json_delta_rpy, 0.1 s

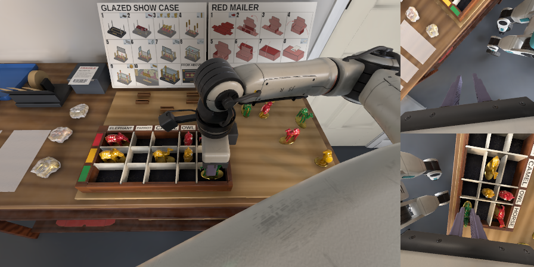R 330 -151 81, 0 0 -100, 91 -41 0, 16. L 329 381 241, 0 0 -100, -88 -47 0, 32. Base. Head -25 53. Camera 138 -32 518, 55 -26 -80, -42 -91 0

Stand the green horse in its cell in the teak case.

{"right": {"position": {"x": 0.0, "y": 0.2, "z": -5.9}, "grip": 0.00}}
